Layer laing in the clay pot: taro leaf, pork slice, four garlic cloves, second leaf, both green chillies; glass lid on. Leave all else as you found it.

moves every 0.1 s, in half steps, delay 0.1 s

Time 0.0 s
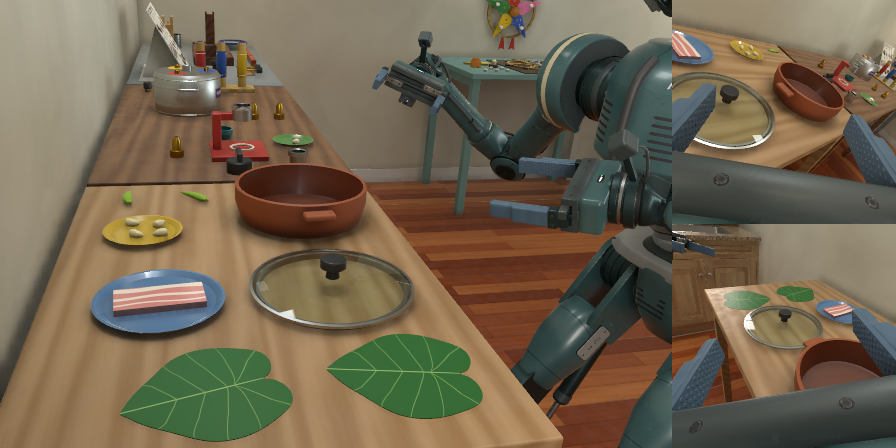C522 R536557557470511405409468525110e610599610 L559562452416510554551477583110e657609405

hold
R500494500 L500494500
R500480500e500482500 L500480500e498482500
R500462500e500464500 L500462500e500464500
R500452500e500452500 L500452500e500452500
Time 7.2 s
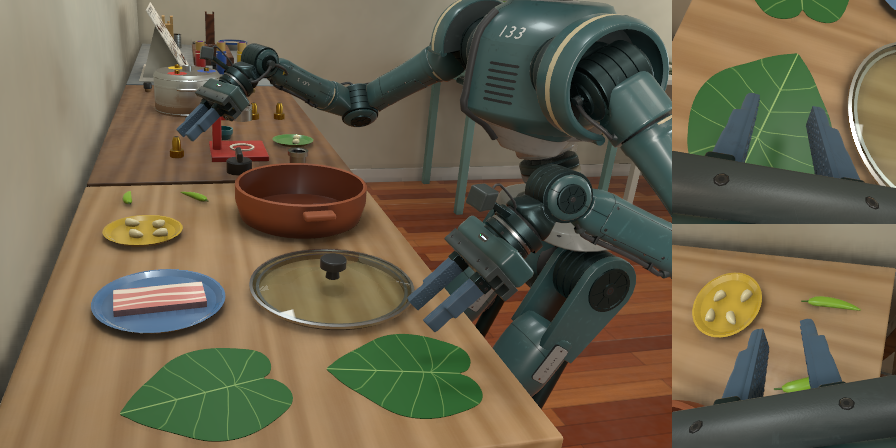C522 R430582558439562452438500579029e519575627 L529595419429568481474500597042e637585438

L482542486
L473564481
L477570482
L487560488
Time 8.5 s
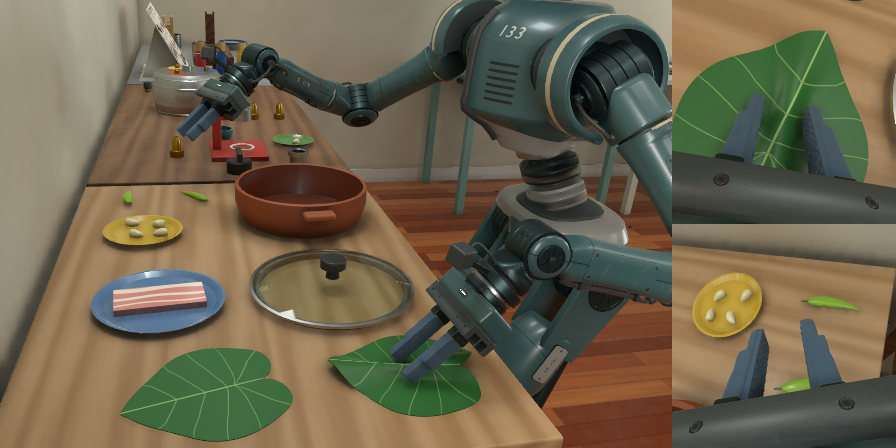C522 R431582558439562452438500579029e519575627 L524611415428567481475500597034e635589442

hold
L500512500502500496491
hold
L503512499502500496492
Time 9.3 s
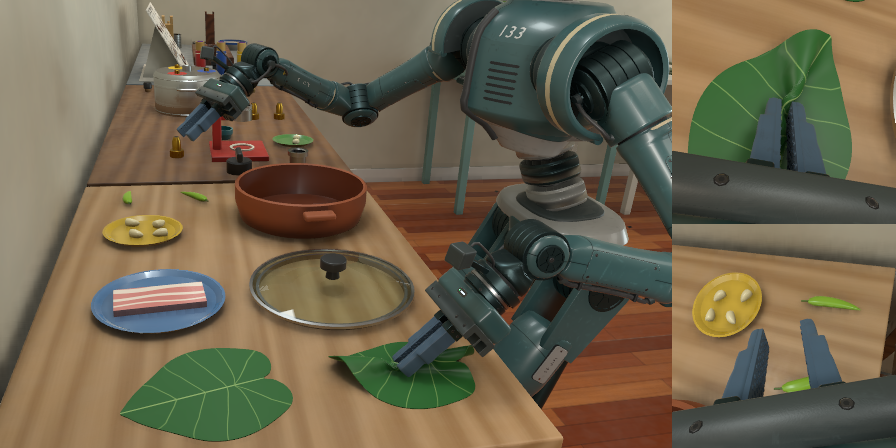C522 R431582558439562452438500579029e519575627 L524611415428567481475501597007e635589442

hold
L503508499502498496497
L503494499
L502472501
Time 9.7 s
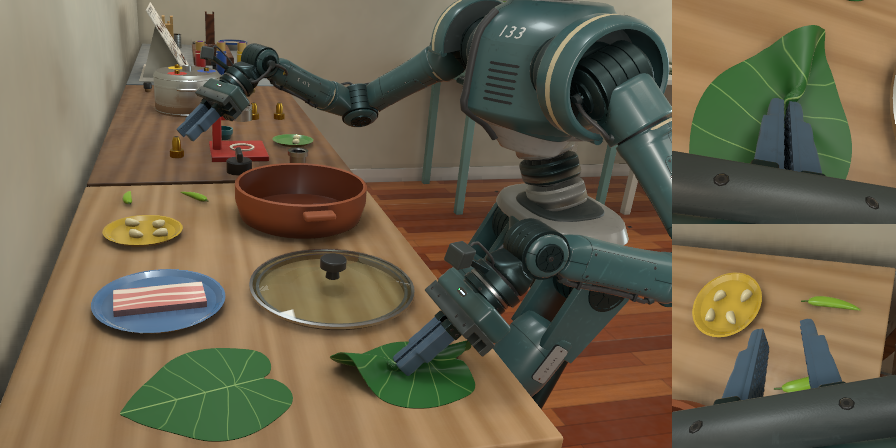C522 R430582558439562452438500579029e519575627 L524611415429567480474501597003e635589442

L497438507
L494414515e481482462
L492410519
L495424517
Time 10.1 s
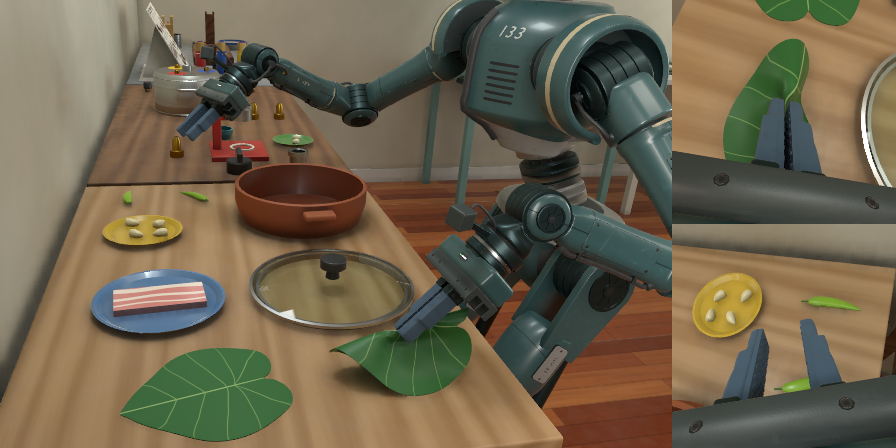C522 R430582558439562452438500579029e519575627 L523598417430568480474501596003e632587437

L495454511
L498482504
hold
hold
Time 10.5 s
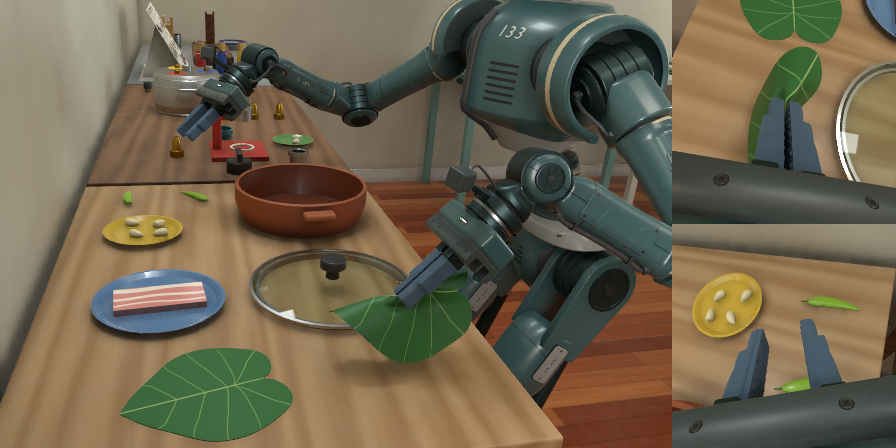C522 R430582558439562452438500579029e519575627 L523590419430568480474501596003e629585432

L500502500
hold
hold
hold
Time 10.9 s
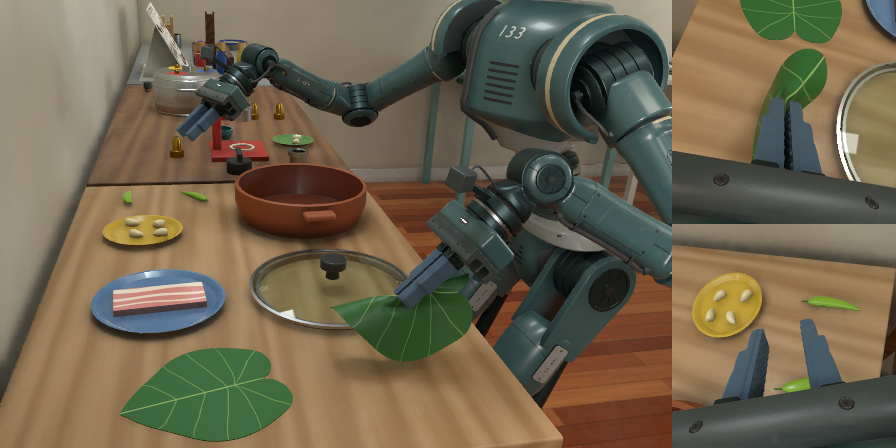C522 R430582558439562452438500579029e519575627 L523590419430568480474501597003e629585432

hold
hold
hold
hold
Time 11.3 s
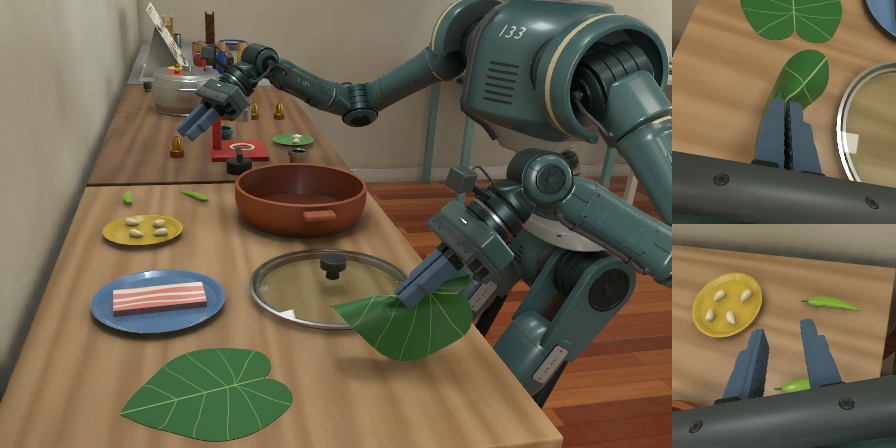C522 R430582558439562452438500579029e519575627 L523590419430568480474501597003e629585432

hold
hold
hold
hold
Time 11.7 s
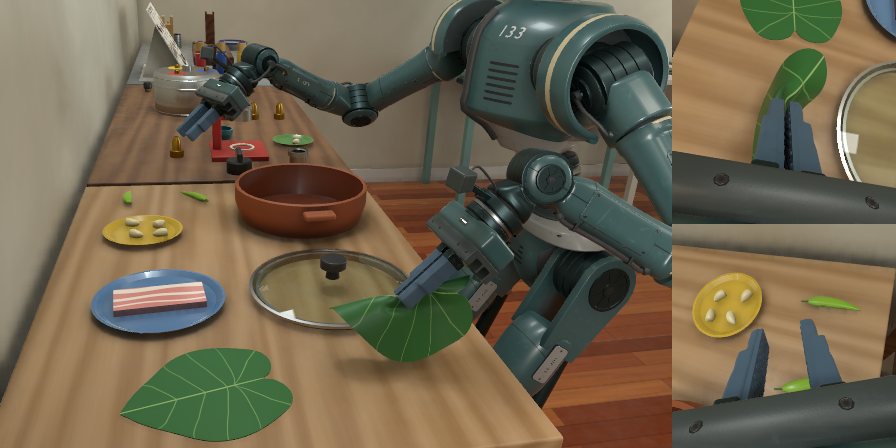C522 R430582558439562452438500579029e519575627 L523590419430568480474501597003e629585432

L490470509500504500504
L478442523501510498500
L459436548501514498500
L445450572501518498500
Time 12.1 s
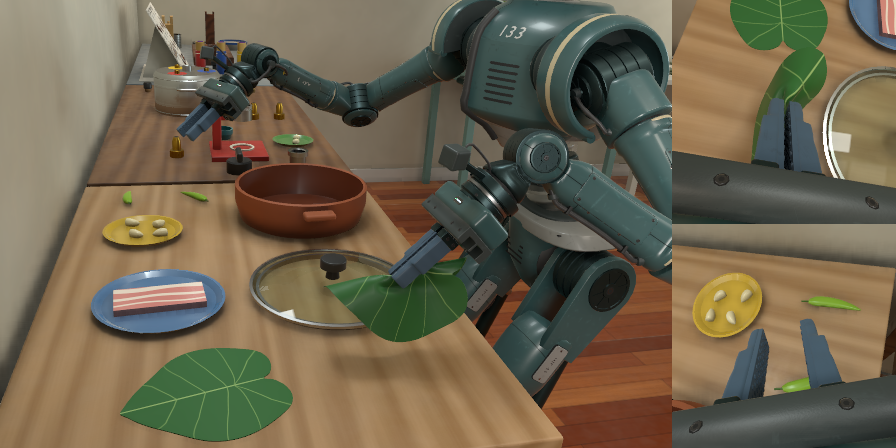C522 R430582558439562452438500579029e519575627 L520583422429569484478501598003e625583428

L441466592500520496500
L448478602500520496500
L454488607500520496500
L458494613501522498500
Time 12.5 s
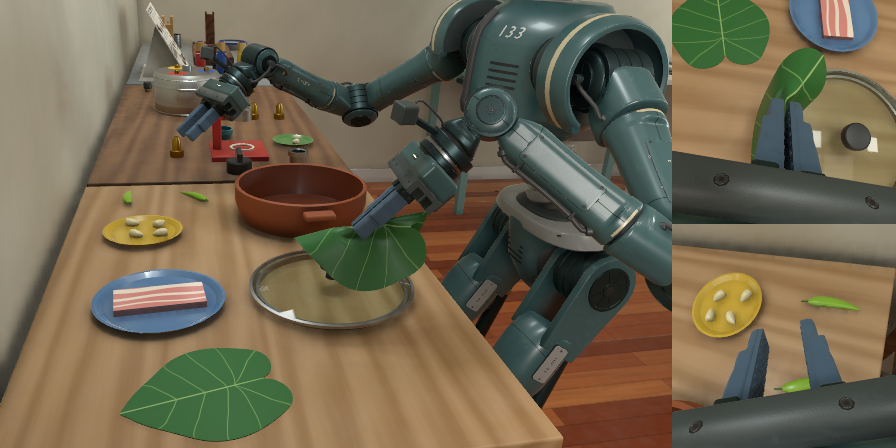C522 R430582558439563452439500579029e519575627 L508576441429570493491502600003e607576417

L463498617501522498500
L467500618502522496500
L473500619500524496500
L477500620500524496500
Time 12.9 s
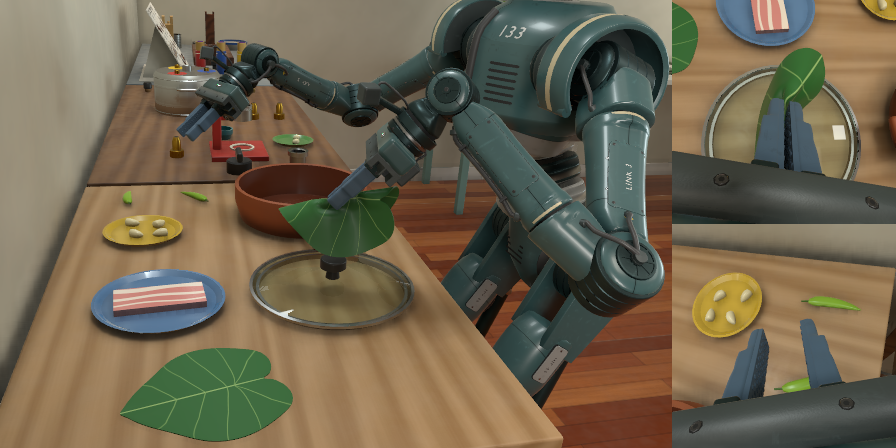C522 R430582558439563452439500579029e519575627 L500575465431572504507502600003e586579420

L481500620500524496500
L484502619502524496500e416500548
L486502619502526496500e420490543
L486502619502526496500e421476541
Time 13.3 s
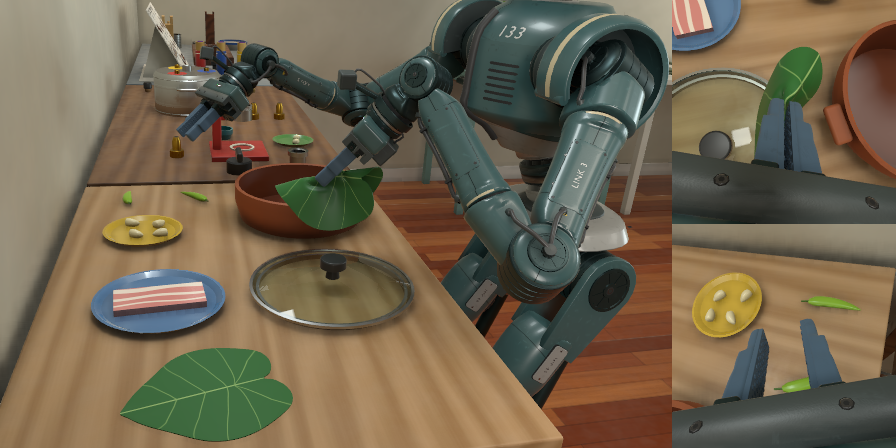C522 R430582558439563452439500579029e519575627 L497575491434574515524502597003e566582431

R500500500 L484500619500524496500e422480553
L482502618500524496500
L478502616502524496500
L475504615502522496500
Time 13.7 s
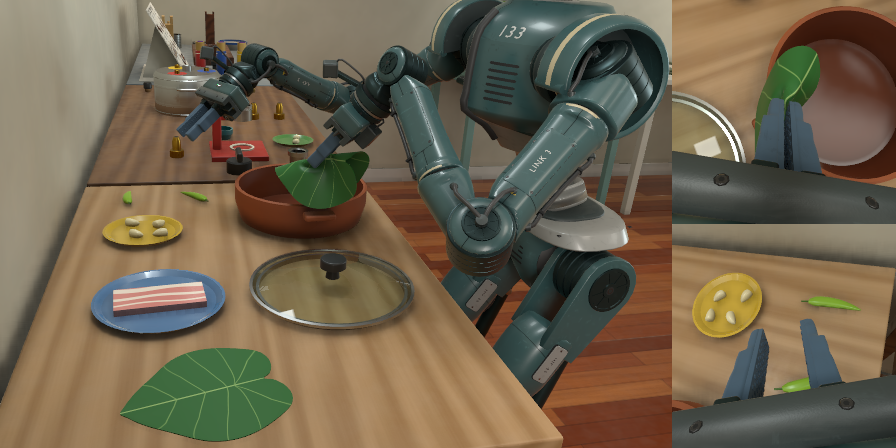C522 R430582558439562452438500579029e519575627 L493576515441576525541501591003e550578442

L471512613501520498500
L471522607501518498500
L478534582501514498500
L485540552501510498500
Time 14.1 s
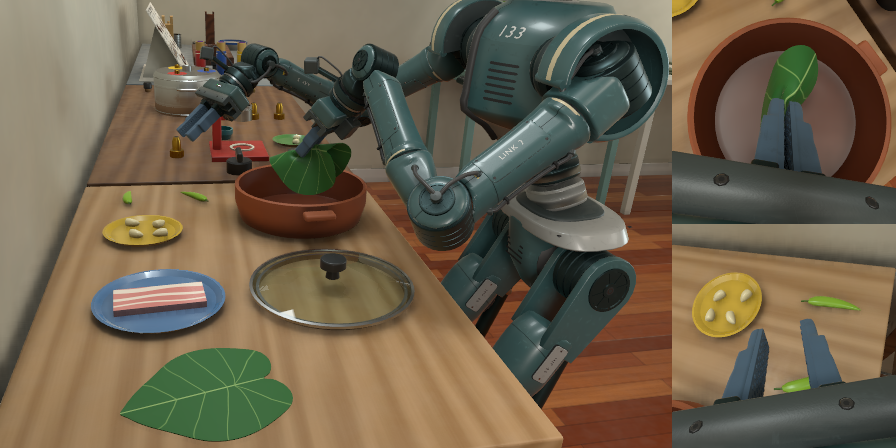C522 R430582558439563452439500579029e519575627 L488579538446578533553500585003e540577458

L493530523
L498512506
hold
hold
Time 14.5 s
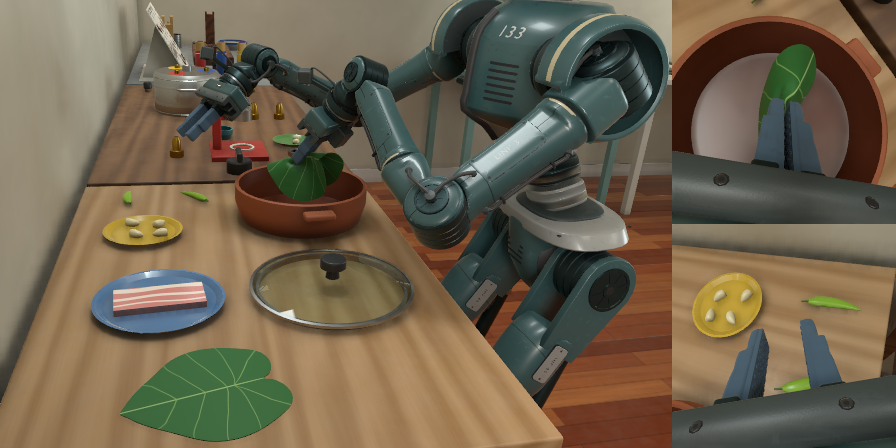C522 R430582558439562452438500579029e519575627 L486584543448578535556500583003e539578462

hold
hold
hold
hold
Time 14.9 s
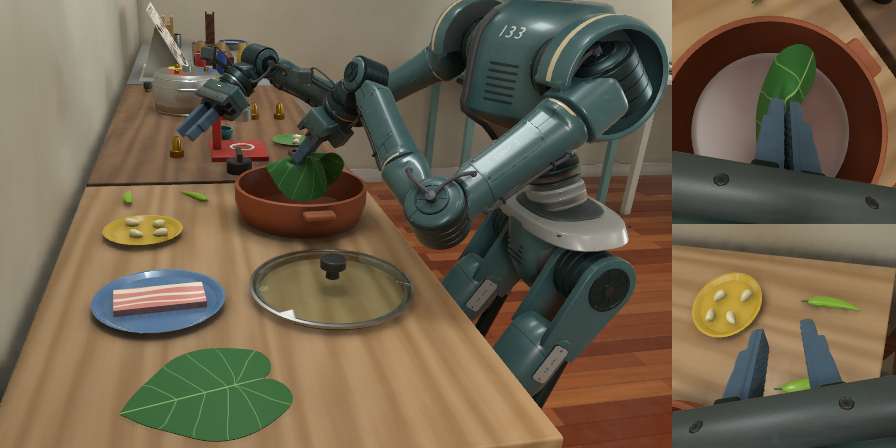C522 R430582558439562452438500579029e519575627 L486584543448578535556500583003e539578462

hold
hold
hold
hold
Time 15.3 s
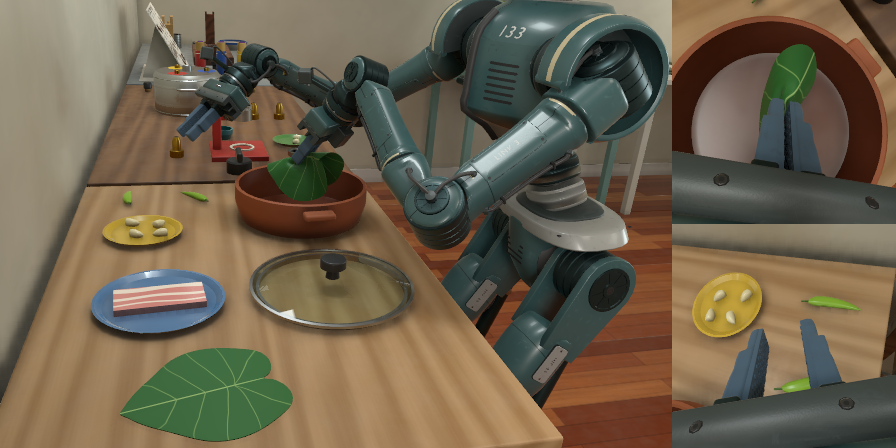C522 R430582558439562452438500579029e519575627 L486584543448578535556500583003e539578462

L499516502
L501532503
L500550504
L500558504
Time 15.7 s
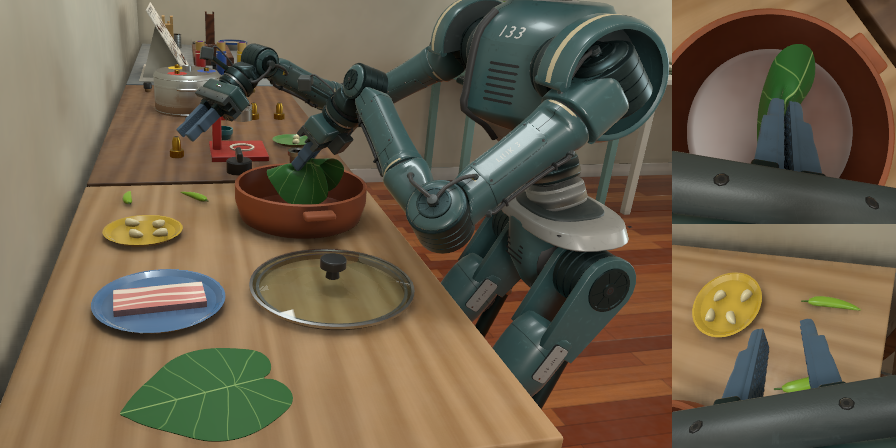C522 R430582558439562452438500579029e519575627 L486588543448578535556500583003e540579462

L500554504
L501544503500500500540
L502532501500502500540
L501526498500500500540
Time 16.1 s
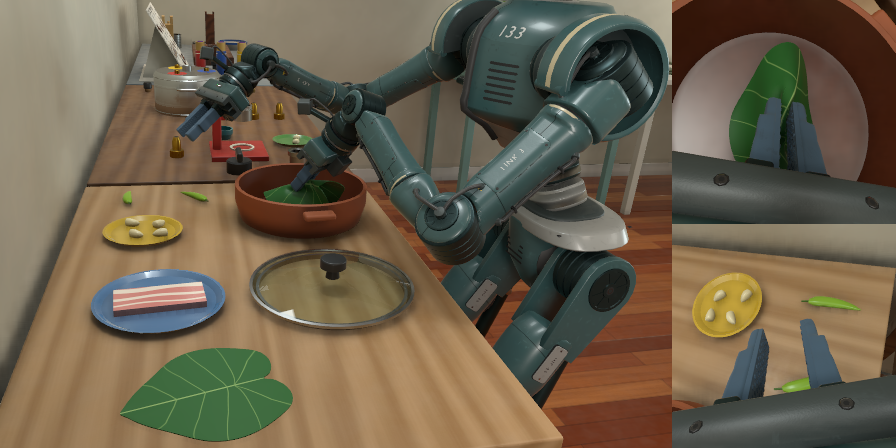C522 R430582558439562452438500579029e519575627 L486598544448578535556500583012e544584461

L501524498500500500540
L502524501
L500522500
L500520500
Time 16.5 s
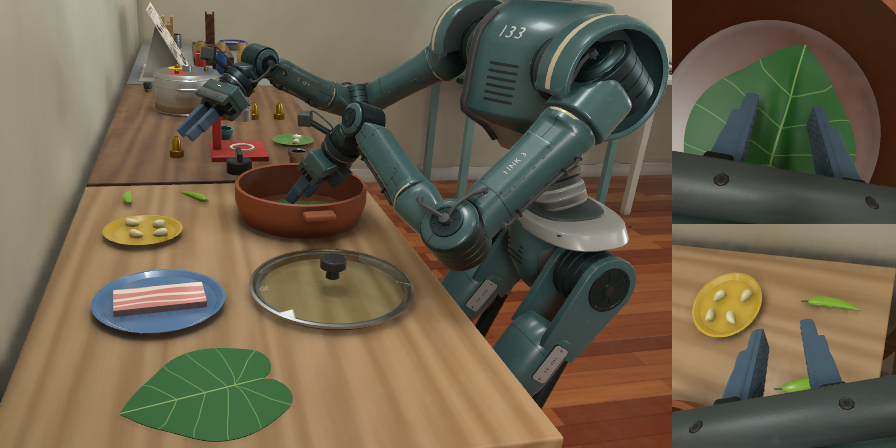C522 R430582558439562452438500579029e519575627 L486603544448578535556500583048e546585460

L500518500
L500518500
L500516500
L500514500
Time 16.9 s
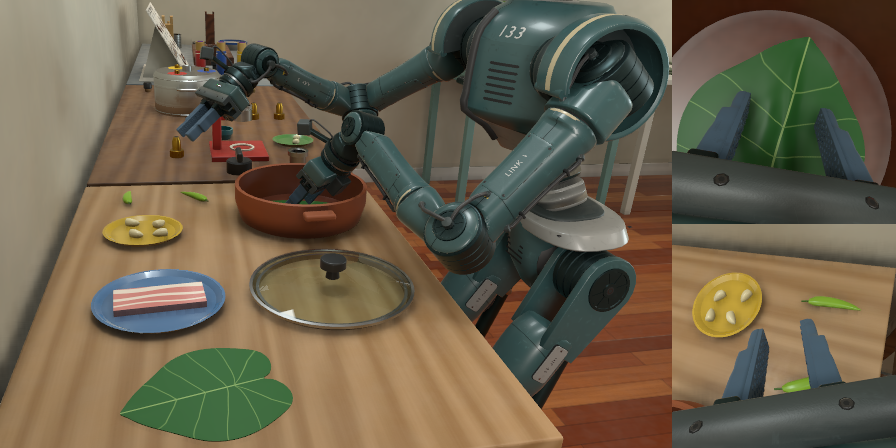C522 R430582558439562452438500579029e519575627 L486607544448578535556500583056e548587460

hold
hold
hold
L500472500
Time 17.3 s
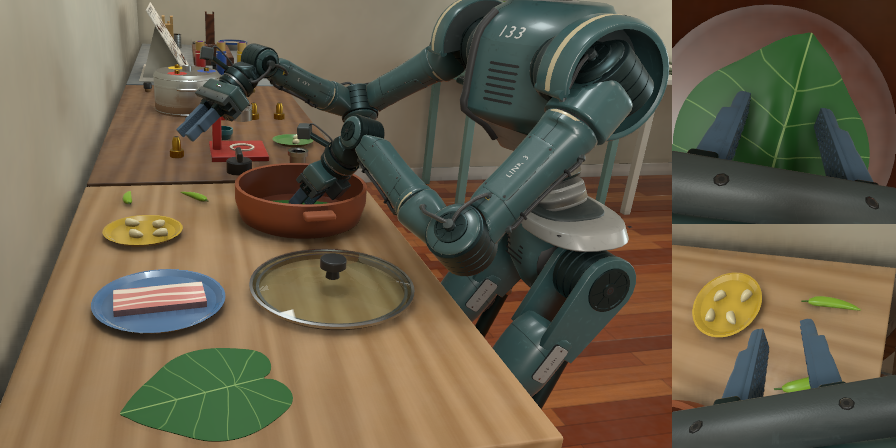C522 R430582558439562452438500579029e519575627 L486608544448578535556500583056e548587460

L498444495500496500500
L491422479499490502500
L481420456501484503519
L471436428500478504500
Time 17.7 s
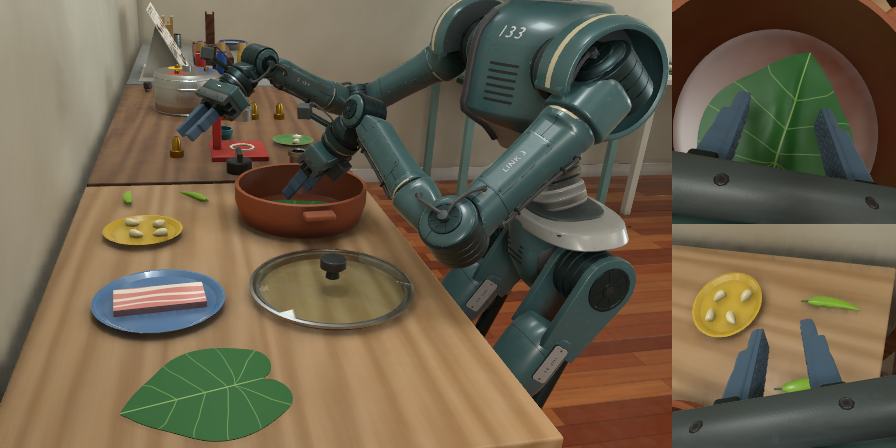C522 R430582558439562452438500579029e519575627 L485597541446577533552500585057e545584460

L464462408500474504500e508490460
L460484397500472504500e521498454
L459496393500472504500
L459500393500470504500
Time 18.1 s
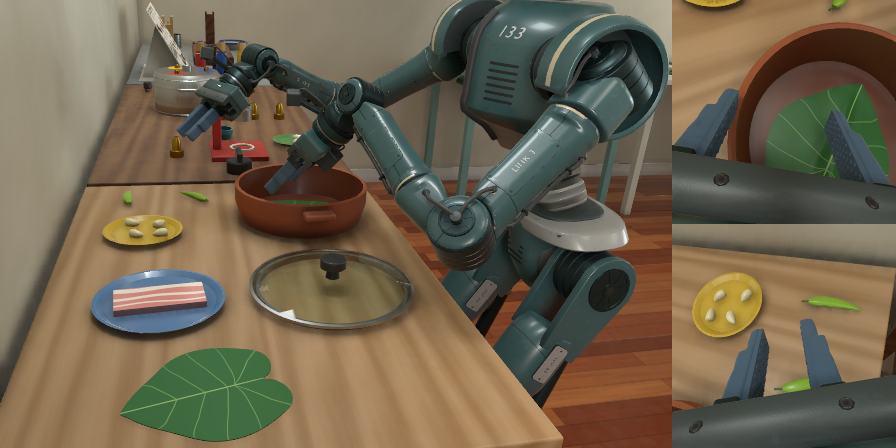C522 R430582558439562452438500579029e519575627 L478589522438575523535501593075e546582452

L461500394500468504500
L461498394500468506500
L460498391500468506500
L460500391500468506500
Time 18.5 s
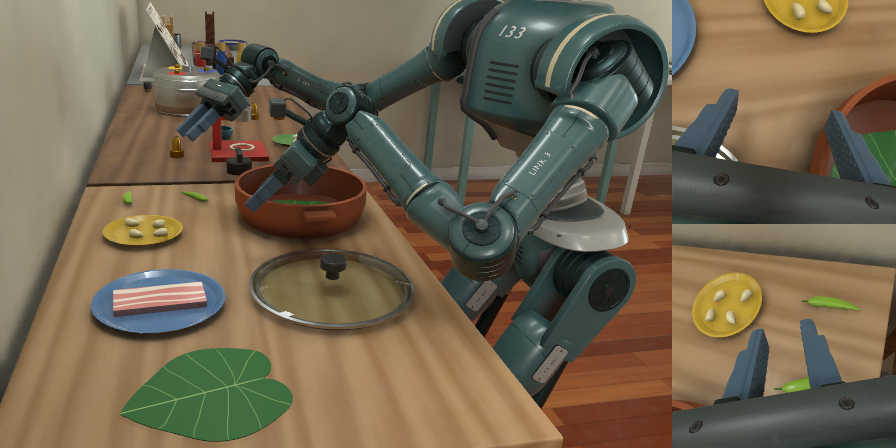C522 R430582558439562452438500579029e519575627 L470589500432573508514501599075e551580443

L462500392500470504500
L462498392500470504500
L464498392500472504500
L463500394500474504500
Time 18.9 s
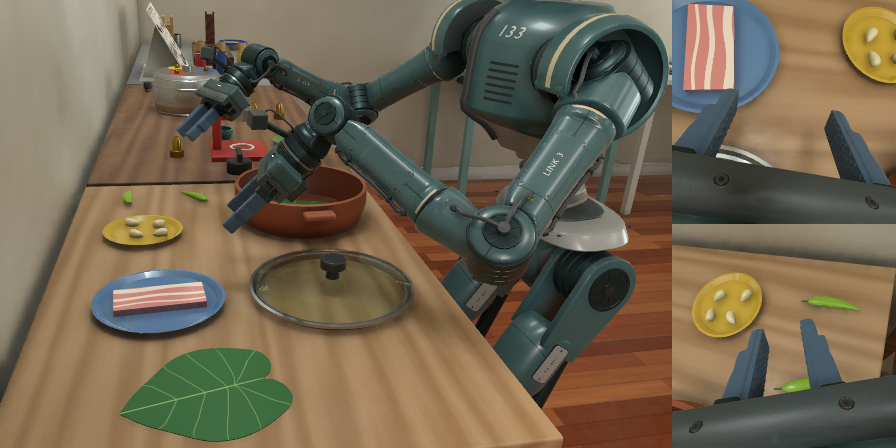C522 R430582558439562452438500579029e519575627 L462589477430571494492501600075e555579437

L464506397500476504500
L473522422500480504500
L483538448498486504500
L493532475
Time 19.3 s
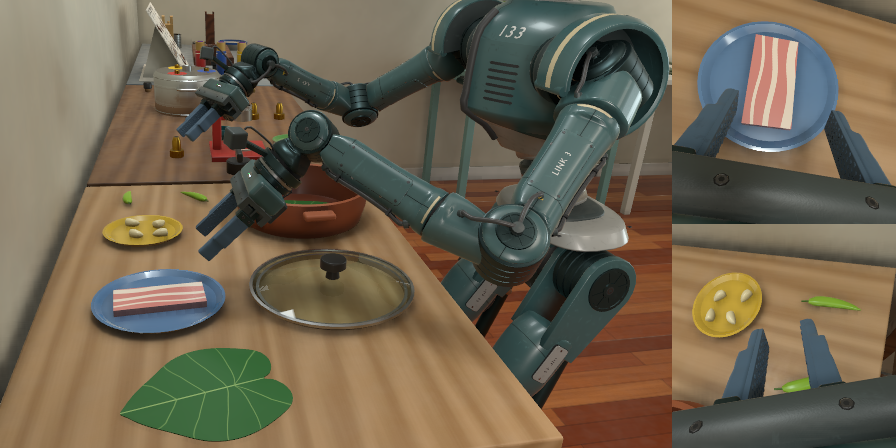C522 R430582558439562452438500579029e519575627 L455592459430569483476500597075e557577433

hold
L501500503500500500500
hold
L496502500
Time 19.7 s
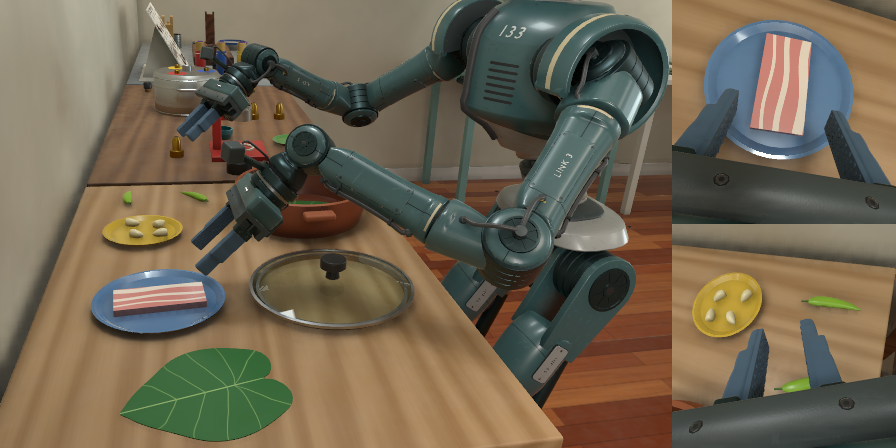C522 R430582558439562452438500579029e519575627 L455595457430569482475500597075e558578433

L474510494
L451520487
L434536482
L432548481e460482523
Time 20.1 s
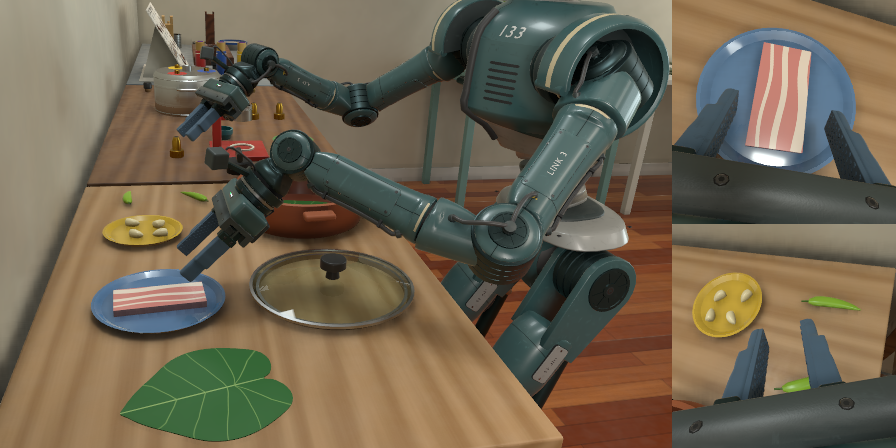C522 R430582558439562452438500579029e519575627 L448598455430569482475500597075e555577435

L451550487500498500500e472486515
L477542493
L494532500
L499520497500500500474
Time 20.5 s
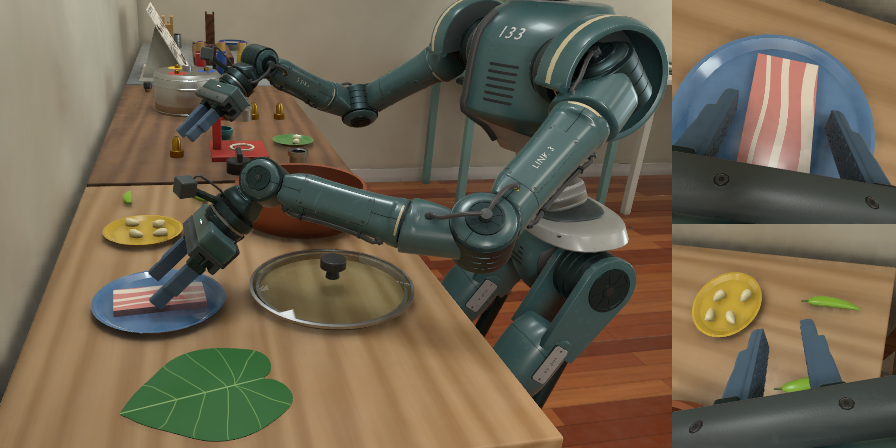C522 R430582558439563452438500579029e519576627 L439607453430569481474500597075e549576439

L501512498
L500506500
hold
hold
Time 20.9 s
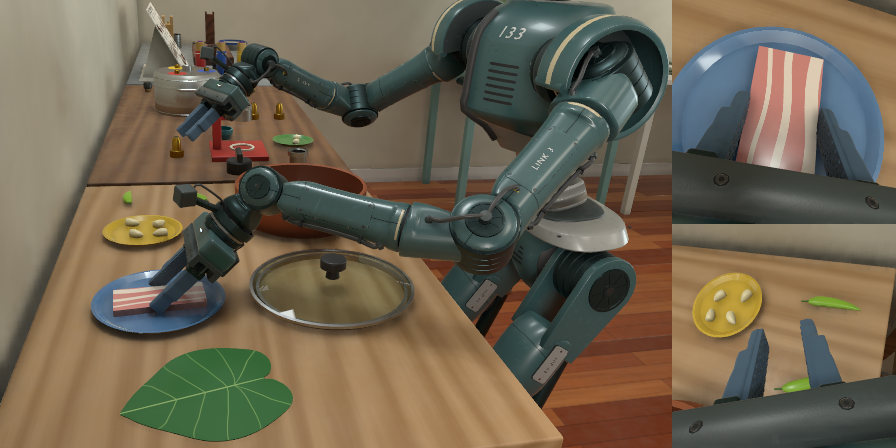C522 R430582558439562452438500579029e519575627 L439609453430569481474500597054e550576440

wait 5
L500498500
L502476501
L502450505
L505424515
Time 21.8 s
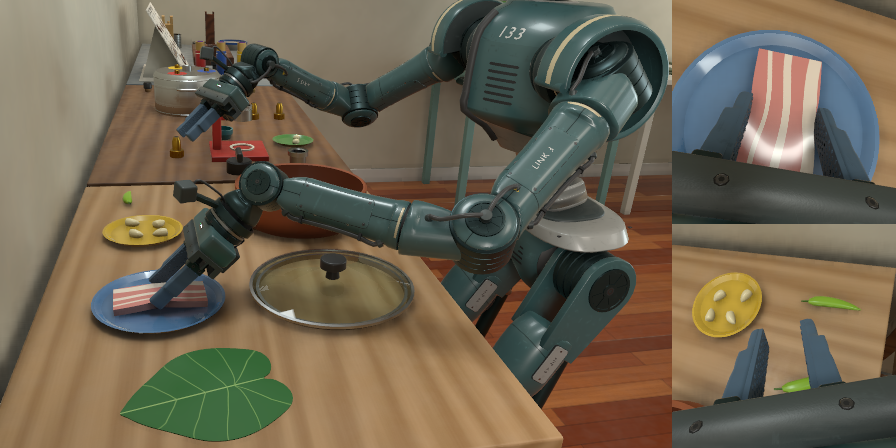C522 R430582558439562452438500579029e519575627 L439606453430569481474500597053e550576439

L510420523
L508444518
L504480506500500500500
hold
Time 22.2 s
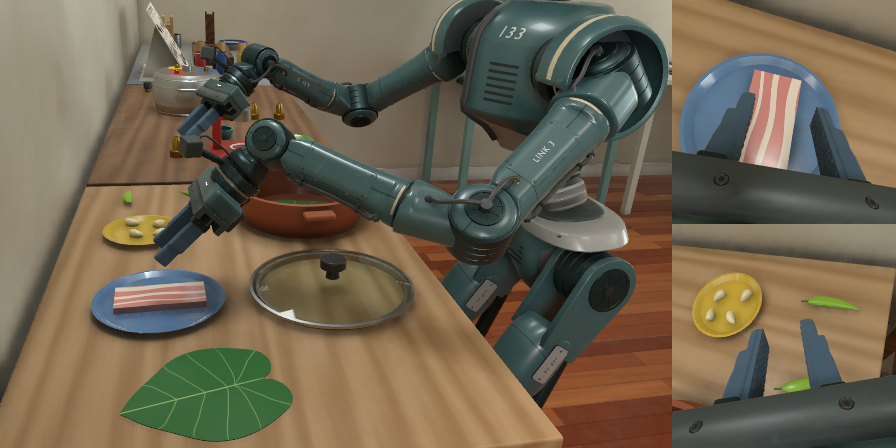C522 R431582558439562452438500579029e519575627 L441593456430569481474500597049e548572438

hold
hold
L525502502500506500527
L551506501500510500500
L569508500500512500500
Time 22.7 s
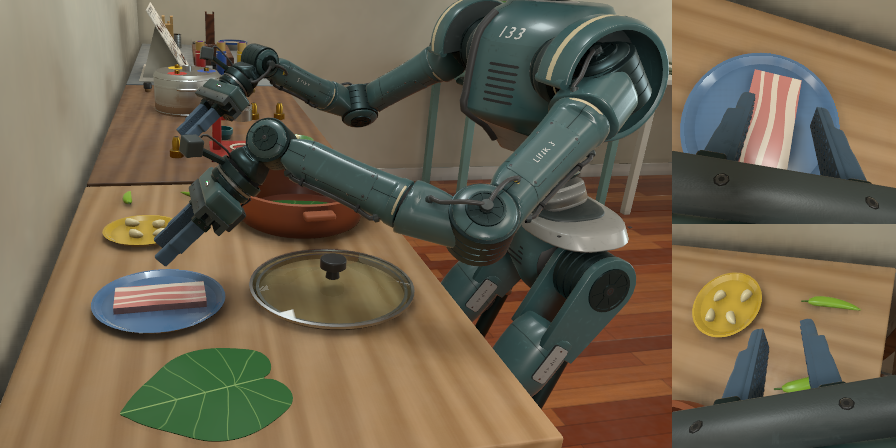C522 R430582558439562452438500579029e519575627 L443594457429569482476500597051e549573437

L566508503500514500500
L540506501
L514502502
hold
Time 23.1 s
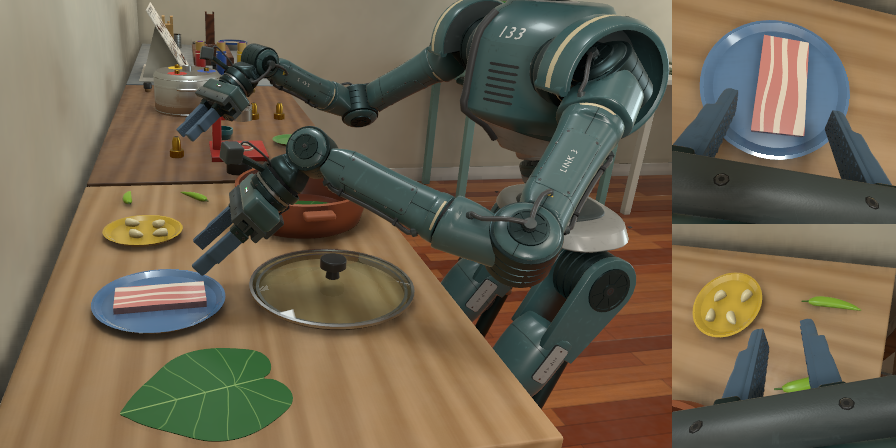C522 R431582558439562452438500579029e519575627 L455595456428568488484500599076e560575429

hold
hold
hold
L474510494
L448522490
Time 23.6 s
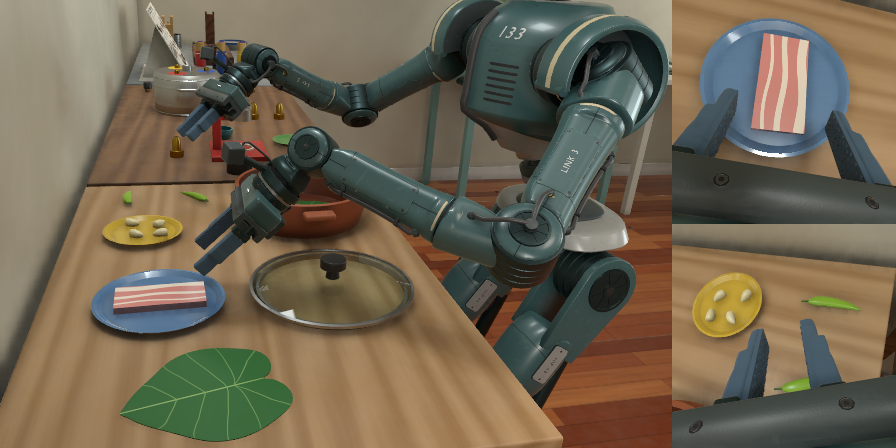C522 R430582558439562452438500579029e519575627 L455595457428568488484500599076e560575429

L430538487
L430548487
L452550491
L476544496
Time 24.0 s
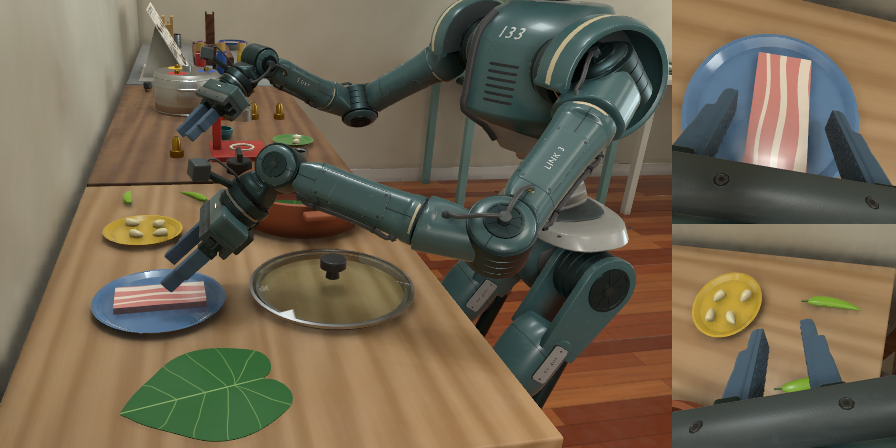C522 R430582558439562452438500579029e519575627 L442602454428569488484500599076e552575435

L493532497
L499520497502500501473
L500510500
L500506500500500500500
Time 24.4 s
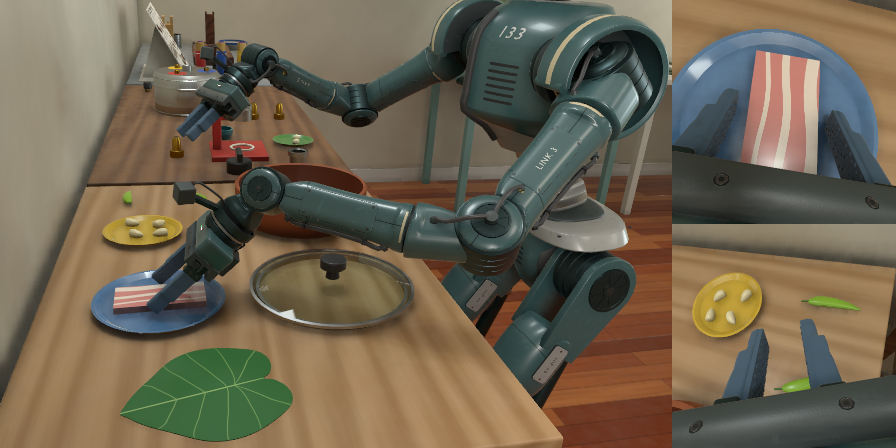C522 R430582558439562452438500579029e519575627 L439609454428569488484500599072e551576438

hold
hold
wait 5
L500498500
L502478501
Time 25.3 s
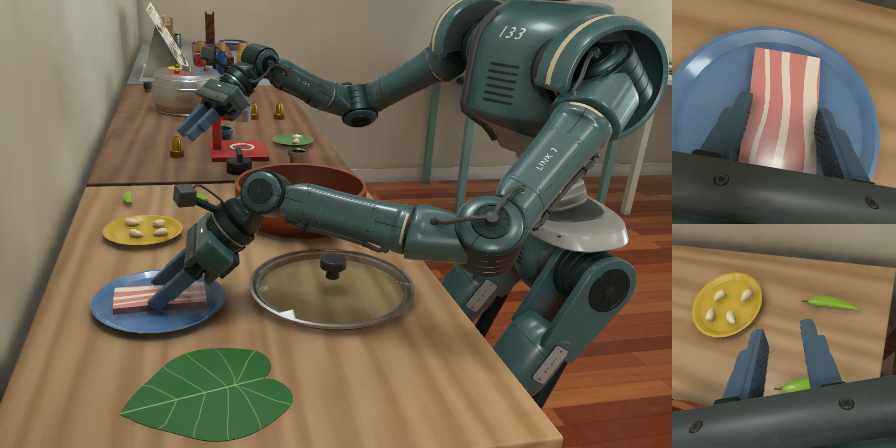C522 R431582558439562452438500579029e519575627 L439609454428568488484500599053e551576438

L502452505
L505424515
L510416523
L508444518
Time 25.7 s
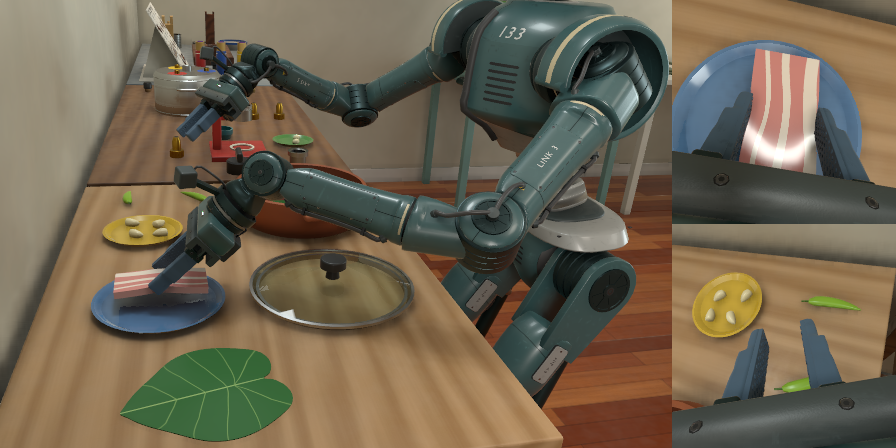C522 R430582558439562452438500579029e519575627 L440601455428569488484500599053e550574437

L503478508
hold
hold
L505470513500504500500
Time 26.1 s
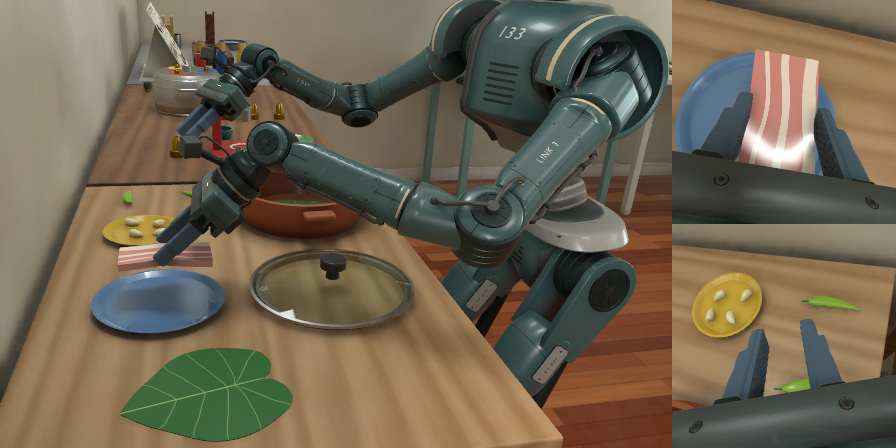C522 R430582558439562452438500579029e519575627 L441594457428569488484500599053e549572436

L514442529501510498500
L529442561499516497500
L544464589499520497500
L552486605499522497500
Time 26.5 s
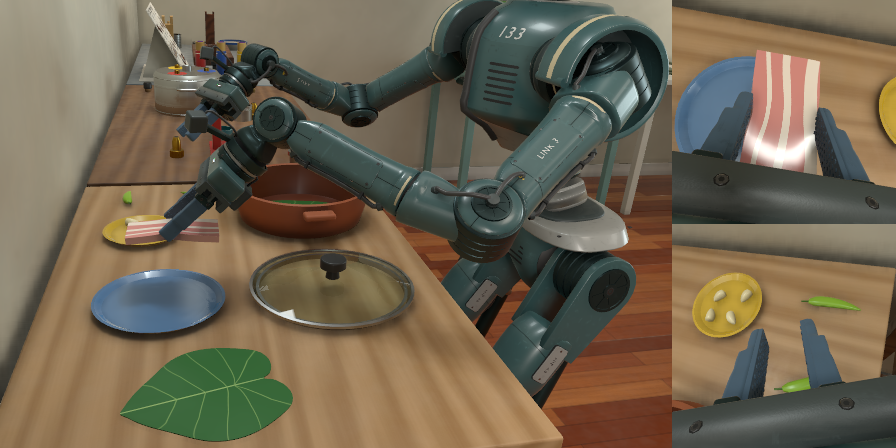C522 R430582558439562452438500579029e519575627 L444585464428569493490500600053e548570435

L555496609500524496500
L556502611500526496500
L556502611500528496500
L557500610500528496500
